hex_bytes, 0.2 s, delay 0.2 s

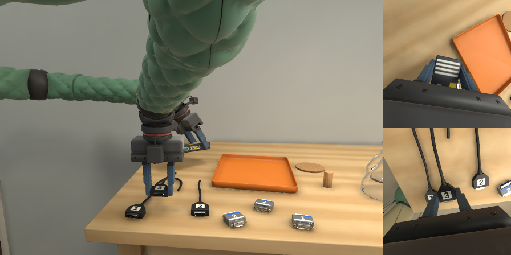R -76 259 593, 0 100 1, 100 0 -7, 39. L 27 246 941, 49 86 16, 55 -16 -82, 56. Camera 313, 0 19 98, 100 1 0

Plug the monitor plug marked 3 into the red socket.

8A487271F8C49517ECBC68068A67F970F7B670195E
